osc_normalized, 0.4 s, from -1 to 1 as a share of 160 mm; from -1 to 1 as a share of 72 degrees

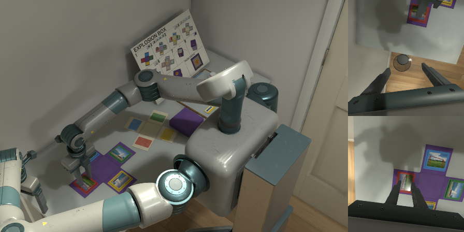R 544 234 34, 0 0 -100, 1 -100 0, 35. L 556 467 119, -1 0 -100, -94 -35 1, 110. Base. Camera -356 746 1431, 44 -52 -73, -77 -64 0

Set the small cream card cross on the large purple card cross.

[0.067, -0.522, 0.158, -0.003, 0.002, 0.055, -0.47, 0.000, 0.000, 0.000, 0.000, 0.000, 0.000, -0.72, 0.000, 0.000, 0.000]
